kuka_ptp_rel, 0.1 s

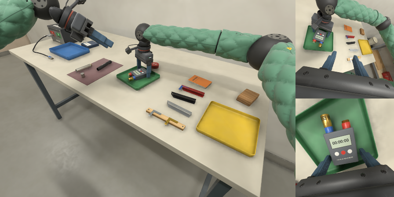R joints 94 23 -94 81 95 -87 -63, 882 -4 22, -2 3 -100, 85 53 -1, 88. L joints 83 56 -61 118 112 -63 -172, 686 128 250, 15 -77 -63, -83 -44 34, 50. Torso joints 469. Camera 148 0 438, 76 -3 -64, -4 -100 0

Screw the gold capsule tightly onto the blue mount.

R: PTP_REL {A1 0.61, A2 0.03, A3 0.56, A4 -0.13, A5 0.43, A6 -0.88, A7 -0.10}
